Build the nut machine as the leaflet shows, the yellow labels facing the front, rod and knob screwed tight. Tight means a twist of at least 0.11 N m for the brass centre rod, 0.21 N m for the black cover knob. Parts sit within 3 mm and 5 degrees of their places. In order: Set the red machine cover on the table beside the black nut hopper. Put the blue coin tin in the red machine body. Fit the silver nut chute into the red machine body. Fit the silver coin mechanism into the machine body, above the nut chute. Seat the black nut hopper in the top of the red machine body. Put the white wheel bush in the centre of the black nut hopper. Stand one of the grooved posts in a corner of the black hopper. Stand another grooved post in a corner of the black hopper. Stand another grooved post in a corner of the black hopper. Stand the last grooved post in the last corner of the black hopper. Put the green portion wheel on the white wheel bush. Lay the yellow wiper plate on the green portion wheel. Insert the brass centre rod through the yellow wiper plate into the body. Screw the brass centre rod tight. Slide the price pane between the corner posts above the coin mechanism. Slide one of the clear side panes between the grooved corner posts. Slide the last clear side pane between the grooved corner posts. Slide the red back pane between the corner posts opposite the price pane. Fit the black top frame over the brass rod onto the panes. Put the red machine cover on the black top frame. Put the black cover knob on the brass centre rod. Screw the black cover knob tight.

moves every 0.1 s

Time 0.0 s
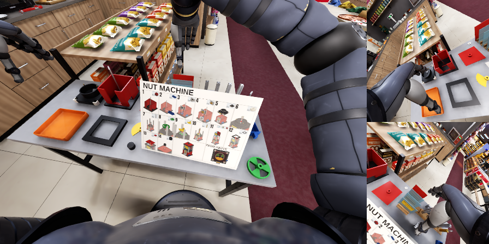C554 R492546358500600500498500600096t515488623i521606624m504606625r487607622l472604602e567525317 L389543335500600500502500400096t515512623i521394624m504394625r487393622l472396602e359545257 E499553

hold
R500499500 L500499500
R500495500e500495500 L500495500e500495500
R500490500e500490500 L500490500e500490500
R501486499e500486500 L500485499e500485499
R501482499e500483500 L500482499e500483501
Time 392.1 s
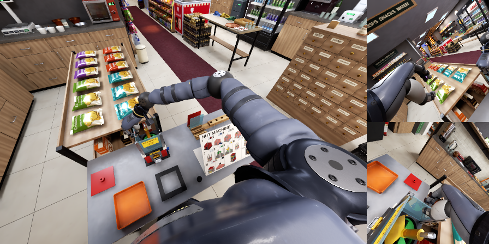C552 R430635338494600500409494458000t515539625i524553626m507553626r490541562l478540556e528562342 L366563282499582557502557418034t515478624i524429625m507429625r490460566l478461559e379567162 E473552

hold
Rt501504499i499498500m500498499
R500500500t500501500i500499500m500499500
Rt500499500i500501500m500501500
R500500500t500498500i500503500m500502500
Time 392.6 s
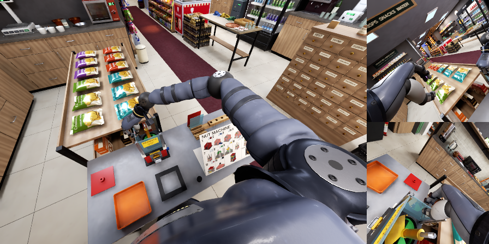C552 R430635338494600501409495458002t515537625i524554626m507554626r490541562l478540556e528562342 L366563282499582557502557418034t515478624i524429625m507429625r490460566l478461559e379567162 E473552

Rt500497500i500504500m500504500
Rt500496500i500505500m500505500
Rt500494499i500507499m500508499r500500502l500500502
Rt500496499m500506499l500499502
Rm500503500r500499503l501499502
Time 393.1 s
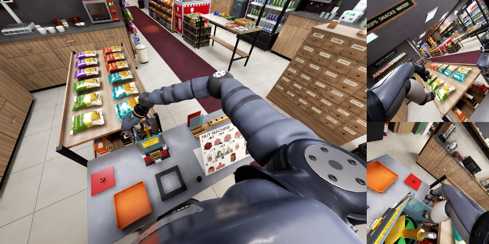C552 R430635338494600500409495458016t515531624i524562625m507562625r490541564l478539558e528562342 L366563282499582557502557418034t515478624i524429625m507429625r490460566l478461559e379567162 E473552

hold
R501498500t500499500i500502500m500501500l500500502
R501489500r500500501l500500501
R500479500l500500501e501484503
R500469500t500499500
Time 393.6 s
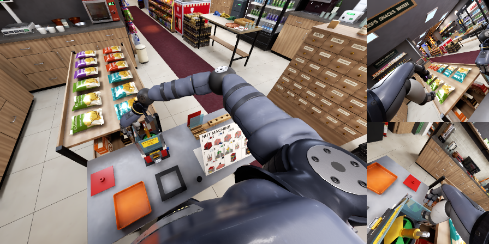C553 R430628338494600501409495458018t515530624i524564625m507563625r490540566l479539559e528558343 L366563282499582557502557418034t515478624i524429625m507429625r490460566l478461559e379566162 E473552

R500461500500502500500
R501452500500506500500
R506448503500510500500e512460502
R521458512500512500500e526462501
R537472523499514500500e539473500
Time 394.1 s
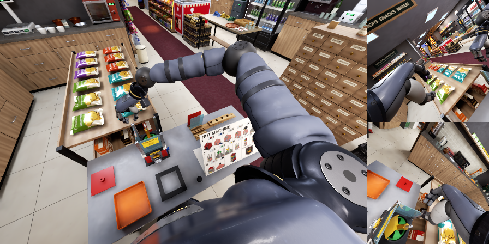C552 R434607340494600502404494471019t515530624i524564625m507564625r490540566l479539560e536541344 L366563282499582557502557418034t515478624i524429625m507429625r490460566l478461559e379567162 E473552

R547486529499515500500e548483498
R549493532499516500500
R550499532499516499500
R550500531500517499500e544494491
R549500530500518499500e541494489
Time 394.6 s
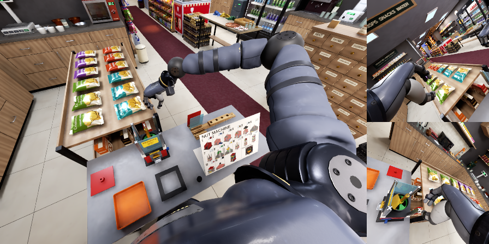C553 R463602359494600503400494505019t515530624i524564625m507564625r490540566l479539560e562534341 L366563282499582557502557418034t515478624i524429625m507429625r490460566l478461559e379567162 E473552

R549499530499518500500e539495487
R549500531499518500500
R550500532500518499500
R550500532500519499500
R549500531500519500500
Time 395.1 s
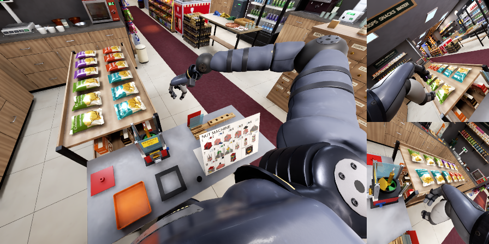C553 R490602376495600503408494540019t515530624i524564625m507564625r490540566l479539560e582534333 L366563282499582557502557418034t515478624i524429625m507429625r490460566l478461559e379567162 E473552

R549503531499518500500
R549506531500518499500
R546514529500518499500
R542525527500518500500
R532539521500517500500e505517498
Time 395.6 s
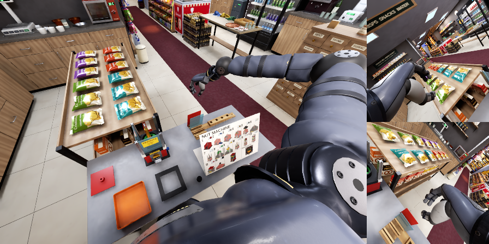C552 R515611392496600504427495568019t515530624i524564625m507564625r490540566l479539560e594540327 L366562282499582557502557418034t515478624i524429625m507429625r490460566l478461559e379567162 E473552

R522549514500516500500e500518502
R511555507500516500500
R502557502500515500500
R499558500500513500500
R498557500500512500500
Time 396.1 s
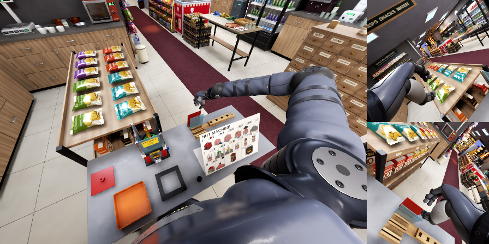C552 R520642395498600503449496586019t515530624i524564625m507564625r490540566l479539560e590551330 L366563282499582557502557418034t515478624i524429625m507429625r490460566l478461559e379567162 E473552

R498552499501509500500
R498545499501505500500
R499534499
R499523499
R499511500
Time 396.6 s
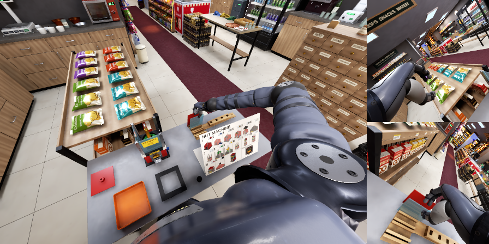C553 R519661394498600504455496589019t515530624i524564625m507564625r490540566l479539560e583565332 L366563282499582557502557418034t515478624i524429625m507429625r490460566l478461559e379567162 E473552

hold
R500500500
R500500499e498498502
hold
hold
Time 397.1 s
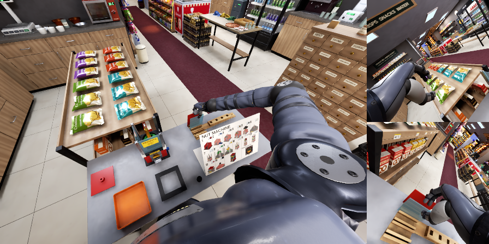C552 R519661395498600504455495589019t515530624i524564625m507564625r490540566l479539560e582565333 L366563282499582557502557418034t515478624i524429625m507429625r490460566l478461559e379567162 E473552

R500490500
R500478500
R500466500
R501459500
R500454499
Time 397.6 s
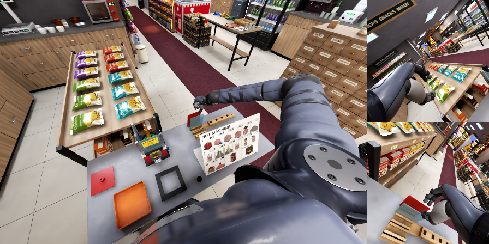C552 R519645395498600505455495589019t515530624i524564625m507564625r490540566l479539560e587558332 L366563282499582557502557418034t515478624i524429625m507429625r490460566l478461559e379567162 E473552

R500452499e514476493
R500452500e511478494
R500453500e511481493 Le500499499
R500455500e510484492
R500459500e507487494
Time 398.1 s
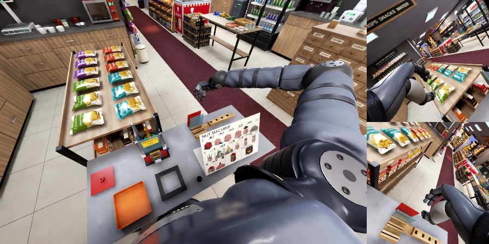C552 R519619395498600505455495589019t515530624i524564625m507564625r490540566l479539560e594546327 L366563282499582557502557418034t515478624i524429625m507429625r490460566l478461559e379566162 E473552

R500468500
R499478500
R500488501
hold
hold
hold
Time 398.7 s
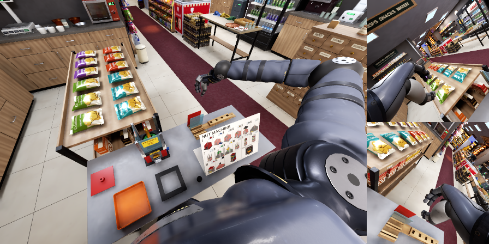C552 R519611395498600504455495589019t515530624i524564625m507564625r490540566l479539560e596544326 L366563282499582557502557418034t515478624i524429625m507429625r490460566l478461559e379566162 E473552

hold
hold
hold
R500501500
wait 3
R499500499 L500500499 B500500501
B500500505
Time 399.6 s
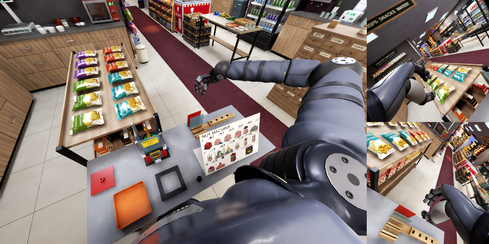C552 R519611395498600504455495589019t515530624i524564625m507564625r490540566l479539560e595544326 L366563282499582557502557418034t515478624i524429625m507429625r490460566l478461559e379566162 E473552

B500500513
B500500521
R499499500 L499500499 B500500527
B500500533
R499500500 B500500539
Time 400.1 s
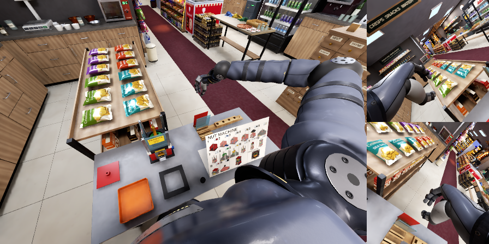C553 R519611394498600504455495589019t515530624i524564625m507564625r490540566l479539560e595544326 L366563282499582557502557418034t515478624i524429625m507429625r490460566l478461559e379566162 E473552

R499500500 L500500499 B500500545
B500500551
B500500556
L499500499 B500500561
B500500565
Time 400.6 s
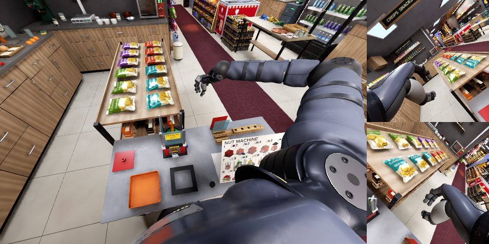C553 R519611395498600504455495589019t515530624i524564625m507564625r490540566l479539560e595544326 L366563282499582557502557418034t515478624i524429625m507429625r490460566l478461559e379567162 E473552

R499500500 B500500569
B500500573
B500500577
L500500499 B500500579
R499499499 B500500581
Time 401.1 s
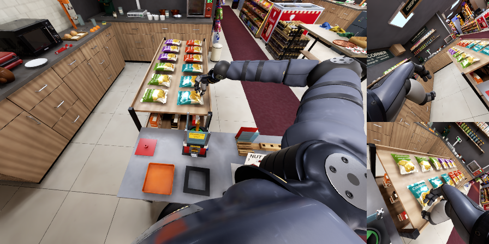C553 R518611395498600504455495589019t515530624i524564625m507564625r490540566l479539560e595544326 L366563281499582557502557418034t515478624i524429625m507429625r490460566l478461559e379567162 E473552

B500500582
B500500583
B500500584
B500500584
B500500583
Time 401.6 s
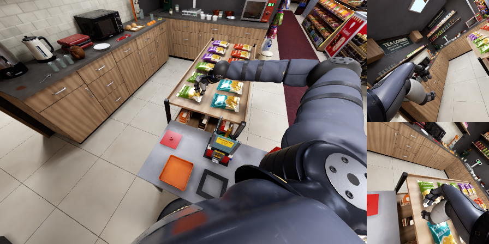C553 R518611395498600504455495589019t515530624i524564625m507564625r490540566l479539560e595544326 L366563281499582557502557418034t515478624i524429625m507429625r490460566l478461559e379567162 E473552

B500500582
B500500580
B500500578
R501500500 B500500575
B500500571
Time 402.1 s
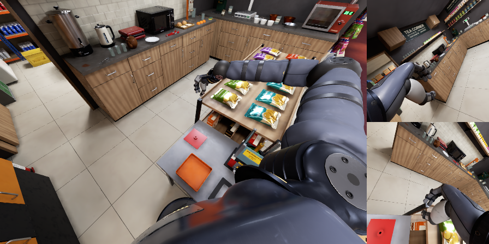C552 R518611395498600504455495589019t515530624i524564625m507564625r490540566l479539560e595544326 L366563281499582557502557418034t515478624i524429625m507429625r490460566l478461559e379567162 E473552

B500500567
B500500563
B500500559
R501500499 B500500553
B500500547
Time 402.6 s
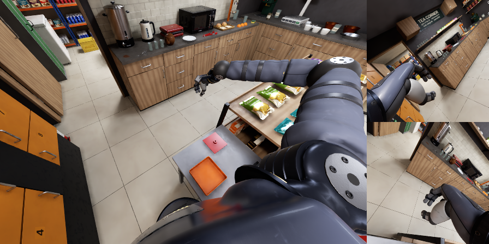C552 R518611395498600504455495589019t515530624i524564625m507564625r490540566l479539560e595544326 L366563281499582557502557418034t515478624i524429625m507429625r490460566l478461559e380567162 E473552

R501500500 L501499501 B500500542
B500500536
R501500500 B500500529
B500500523
R502500500 B500500517
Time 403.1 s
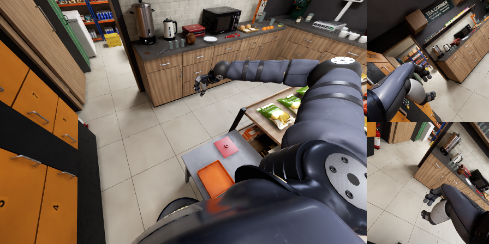C552 R519611394498600504455495589019t515530624i524564625m507564625r490540566l479539560e595544326 L366563282499582557502557418034t515478624i524429625m507429625r490460566l478461559e379567162 E473552

L501500501 B500500510
B498500503
B490500500
B477500499
B464500499
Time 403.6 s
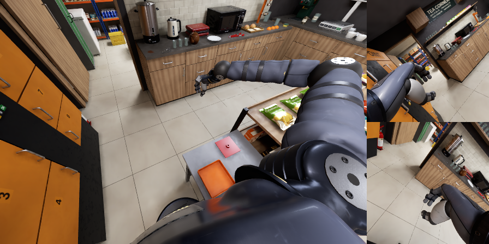C553 R519612394498600504455496589019t515530624i524564625m507564625r490540566l479539560e596544324 L367563282499582557502557418034t515478624i524429625m507429625r490460566l478461559e380566160 E473552

B453500499
B445500500
B441500500
B442500500
B446500500
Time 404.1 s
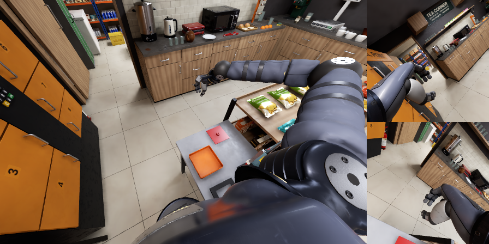C552 R519611395498600504455495589019t515530624i524564625m507564625r490540566l479539560e595544327 L366562282499582557502557418034t515478624i524429625m507429625r490460566l478461559e379566163 E473552

B453500500
B463500500
B476500500
B490500500
B499500495
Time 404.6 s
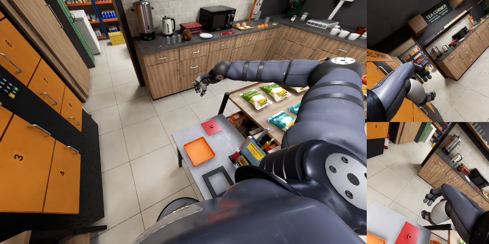C552 R519611395498600505455495589019t515530624i524564625m507564625r490540566l479539560e594544328 L366562282498582558502558418034t515478624i524429625m507429625r490460566l478461559e378567164 E473552

B501500487
B500500477
R503499499 L503499499 B500500468
R505498497 B500500459
B500500451
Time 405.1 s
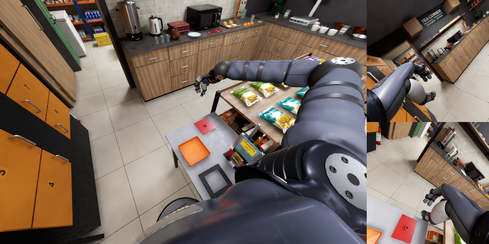C552 R519611395498600504455495589019t515530624i524564625m507564625r490540566l479539560e595544326 L367563282499582557502557418034t515478624i524429625m507429625r490460566l478461559e379566163 E473552

L500500502 B500500445
R499501501 B500500439
R500500500 B500500433
R502499499 B500500427
R503499499500501501500 L502499499 B500500424
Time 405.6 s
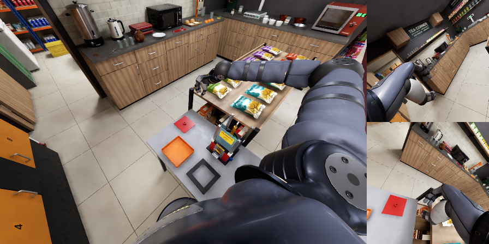C553 R520611394498600504455495589019t515530624i524564625m507564625r490540566l479539560e596544326 L367563282499582557502557418034t515478624i524429625m507429625r490460566l478461559e379566162 E473552

B500500422
R500500500500500500500 B500500420
B500500419
B500500420
B500500422
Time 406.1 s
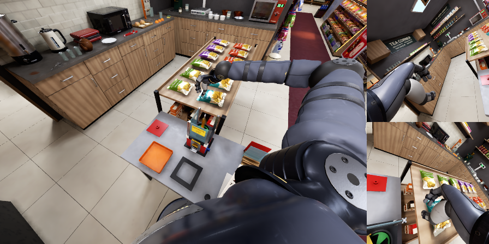C553 R520611394498600504455495589019t515530624i524564625m507564625r490540566l479539560e596544325 L367563282499582557502557418034t515478624i524429625m507429625r490460566l478461559e379566162 E473552

B500500425
B500500429
B500500434
R499500500 B500500439
B500500446
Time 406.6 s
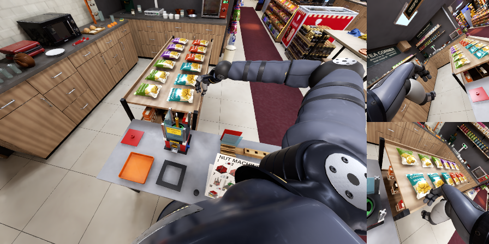C553 R520611394497600504455495589019t515530624i524564625m507564625r490540566l479539560e596544325 L367563282499582557502557418034t515478624i524429625m507429625r490460566l478461559e379566162 E473552

R499500499 B500500454
B500500462
R499500500 L499500499 B500500471
L499500498 B500500480
R498499500 B500500489
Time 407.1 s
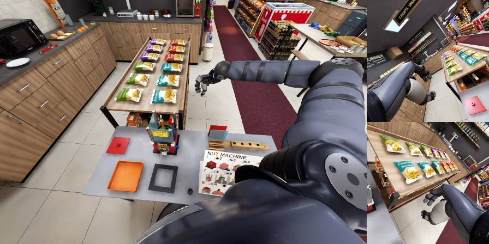C553 R519611395497600504455495589019t515530624i524564625m507564625r490540566l479539560e595544326 L366563282499582557502557418034t515478624i524429625m507429625r490460566l478461559e379566162 E473552

L499500499
L499500499
hold
R500500500
hold
hold
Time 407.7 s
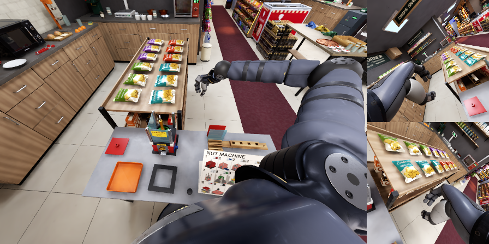C552 R519611395498600504455495589019t515530624i524564625m507564625r490540566l479539560e595544326 L366563282499582557502557418034t515478624i524429625m507429625r490460566l478461559e379566162 E473552

R505505496500496500500
R511510491500490500500
R515514488500483500500
R516515487499477500500
R516515488499474500500
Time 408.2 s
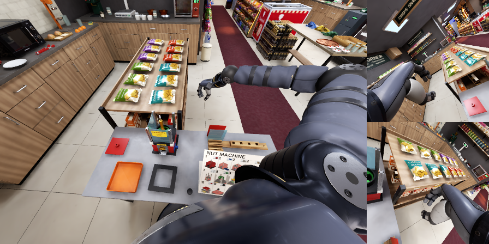C552 R525617390497600503435496576019t515530624i524564625m507564625r490540566l479539560e601546321 L366563282499582557502557418034t515478624i524429625m507429625r490460566l478461559e379566162 E473552

R514514489500473500500
R514513490500472500500
R514513489500471500500
R514513489500469500500
R513513489500468500500
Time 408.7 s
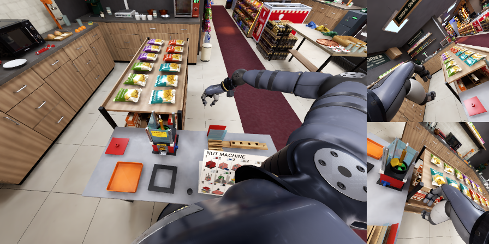C552 R533624384497600501405497532019t515530624i524564625m507564625r490540566l479539560e603550319 L366563282499582557502557418034t515478624i524429625m507429625r490460566l478461559e379566162 E473552

R513513489500468500500
R513513489500468500500
R513513489500467499500
R513513489500468499500
R513513489500468500500
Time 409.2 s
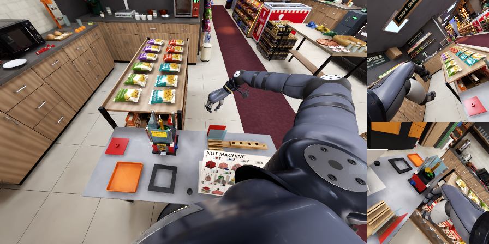C552 R540631378497600499404497472019t515530624i524564625m507564625r490540566l479539560e597555324 L366563282499582557502557418034t515478624i524429625m507429625r490460566l478461559e379566162 E473552

R513513489500468500500
R513514489500468499500e484505511
R514514489501468499500e484504512
R514515489501468499500e486505509
R514516489500469499500e485506510
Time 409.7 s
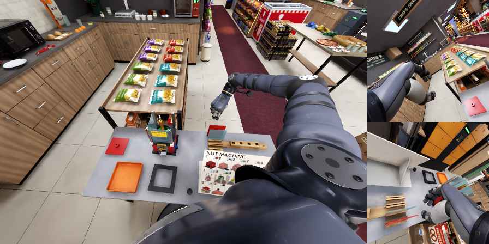C552 R548639371498600499437498422019t515530624i524564625m507564625r490540566l479539560e589558330 L366563282499582557502557418034t515478624i524429625m507429625r490460566l478461559e379567162 E473552

R513518489500469499500
R512521490500468499500
R510525492500471499500
R505529496500476500500
R501528499500483500500
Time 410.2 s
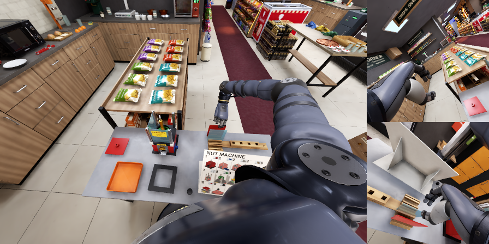C552 R553652367499600498487498401019t515530624i524564625m507564625r490540566l479539560e581564334 L366563282499582557502557418034t515478624i524429625m507429625r490460566l478461559e379566162 E473552

R500525500
R500517500
R500507500501500500500
hold
hold
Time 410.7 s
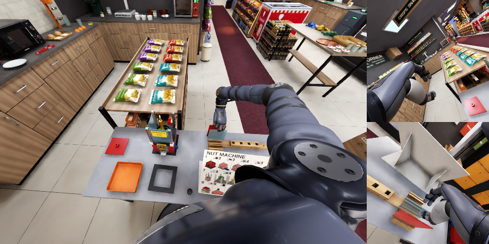C552 R553660367500600498494498400019t515530624i524564625m507564625r490540566l479539560e577568335 L366563282499582557502557418034t515478624i524429625m507429625r490460566l478461559e379566162 E473552

hold
R500500500
R500502500
R501508498503501500500e502498500
R502514496505501500500
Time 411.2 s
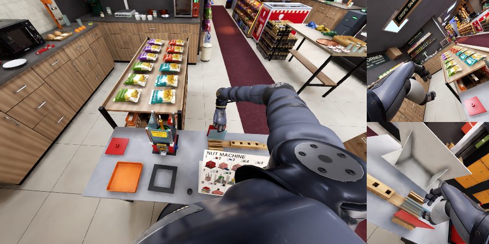C553 R554662367500600502494502400019t515530624i524564625m507564625r490540566l479539560e578568335 L366563282499582557502557418034t515478624i524429625m507429625r490460566l478461559e379566162 E473552

R501514497
R500513499501500500500
R500509500
R500505500
hold
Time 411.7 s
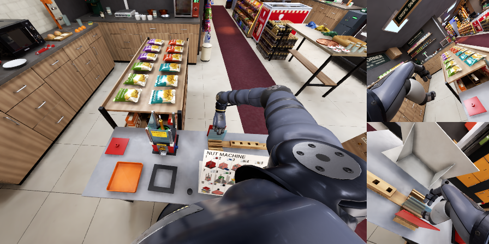C553 R554667366500600503494503400019t515530624i524564625m507564625r490540566l479539560e577570334 L366563282499582557502557418034t515478624i524429625m507429625r490460566l478461559e379566162 E473552

hold
hold
hold
Rt500504500i500497500m500496500
Ri500496500m500495500
Rt500504500i500496500m500495500
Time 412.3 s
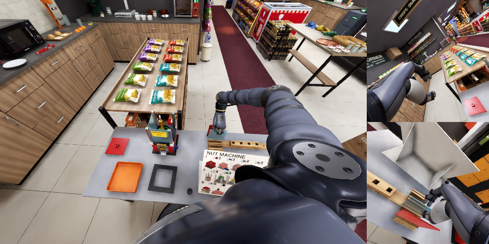C553 R554667366500600503493503400014t515532624i524562625m507560625r490540566l479539560e577570334 L366563282499582557502557418034t515478624i524429625m507429625r490460566l478461559e379566162 E473552

Rt500504500i500496500m500495500
Rt500504500i500496500m500495500
Rt500504500i500495500m500495500
Rt500504500i500495500m500494500
Rt500504500i500495500m500499499
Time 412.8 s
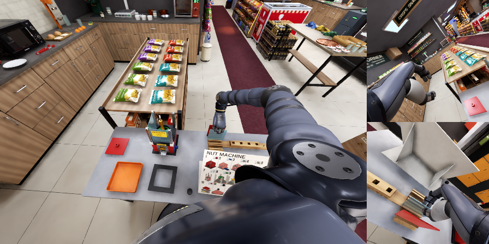C552 R554667366500600503494503400002t515538624i524555625m507554626r490540566l479539560e577570334 L366563282499582557502557418034t515478624i524429625m507429625r490460566l478461559e379566162 E473552

Rt500502500i500495500
Rt500504498i499499499m499496498r500500499
Rt500507497i498497498m499493498r500500497l501500497
Rm499494498
Rt501507498r500500497
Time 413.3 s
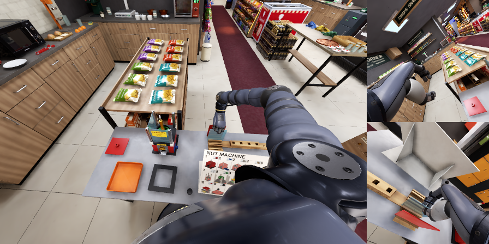C552 R554667366500600503493503400000t515539624i523554625m506553626r490540564l479539557e577570334 L366563282499582557502557418034t515478624i524429625m507429625r490460566l478461559e379566162 E473552

R500499500r500500497l501500497
R500490500
R500480501r500500497l500500498
R500470500500501500500r500500497l500501498
R498464499500503500500
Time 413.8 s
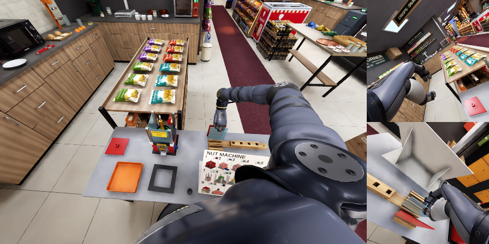C553 R554659366500600503493503400000t515539624i523554625m506553625r491540559l479539554e581566333 L366563282499582557502557418034t515478624i524429625m507429625r490460566l478461559e379566162 E473552

R488459498500509500500e515478496
R477457496500515501500t500507498r499501499l500501499e513480497
R467457495500520501500e512483496
R461459495500523501500e510486495
R458460495500525502500m500496499r500501499l500501499e510487494
